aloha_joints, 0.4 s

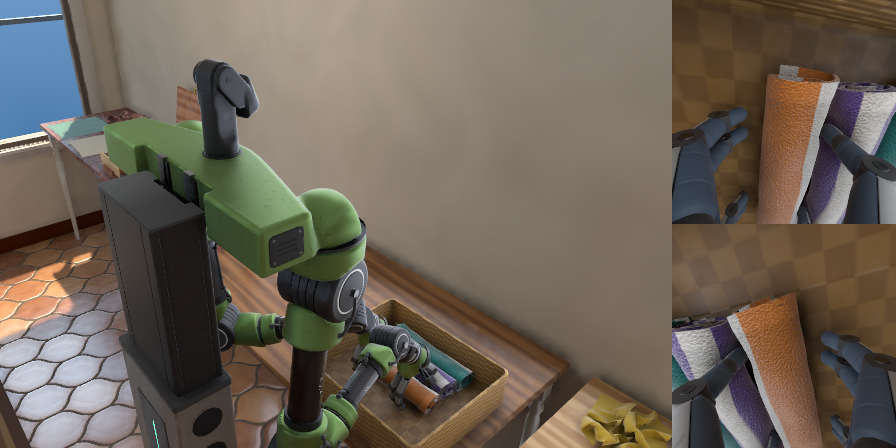R joints -14 -18 122 -18 -62 -155, 429 -170 837, 10 -1 -99, -98 14 -11, 81, tips 0 -49 146, 12 49 147, -12 48 147. L joints -44 -4 110 -33 -73 -134, 428 -23 837, 11 0 -99, 99 3 11, 81, tips 0 50 145, 12 -48 147, -12 -48 146. Torso joints 629. Base. Camera -424 -837 1920, 57 66 -48, 76 -65 1
[-0.772, -0.065, 1.912, -0.574, -1.272, -2.331, 0.64, 0.000, 0.050, 0.145, 0.012, -0.048, 0.147, -0.012, -0.048, 0.146, -0.247, -0.310, 2.136, -0.314, -1.080, -2.713, 0.64, 0.000, -0.049, 0.146, 0.012, 0.049, 0.147, -0.012, 0.048, 0.147, 0.629, 0.000, 0.000, 0.000]

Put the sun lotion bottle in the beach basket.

[-0.767, -0.048, 1.970, -0.560, -1.333, -2.376, 0.64, 0.000, 0.050, 0.146, 0.012, -0.048, 0.147, -0.012, -0.049, 0.147, -0.246, -0.291, 2.196, -0.302, -1.155, -2.740, 0.64, 0.000, -0.050, 0.146, 0.012, 0.048, 0.147, -0.012, 0.049, 0.147, 0.629, 0.000, 0.000, 0.000]
